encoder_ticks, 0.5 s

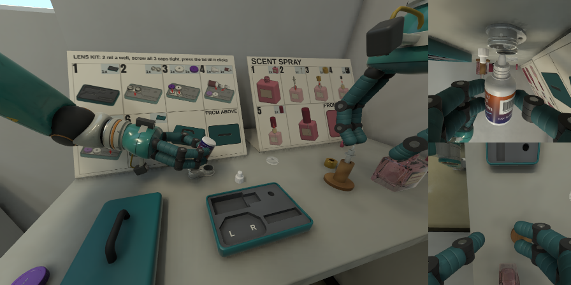R joints 102 100 -87 142 96 -75 60, 313 -289 131, -1 0 -100, 100 6 -1, 32, tips 0 -25 145, 12 24 147, -12 24 147. L joints 108 39 -129 85 -129 -48 120, 464 -63 66, -13 -95 -27, 99 -14 0, 26, tips 0 22 145, 12 -21 146, -12 -21 147. Torso joints 445. Base. Head -14 26. Camera 194 -23 216, 87 -22 -44, -25 -97 0
3212,3184,1058,3661,3146,1194,2729,32,0,-25,145,12,24,147,-12,24,147,3271,2488,581,3020,586,1504,3417,26,0,22,145,12,-21,146,-12,-21,147,445,0,0,2048,1886,2342

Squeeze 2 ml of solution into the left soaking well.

3212,3184,1058,3661,3146,1194,2729,32,0,-26,146,12,24,147,-12,24,147,3271,2488,581,3020,586,1504,3417,11,0,9,140,12,-11,143,-12,-12,144,445,0,0,2048,1886,2340
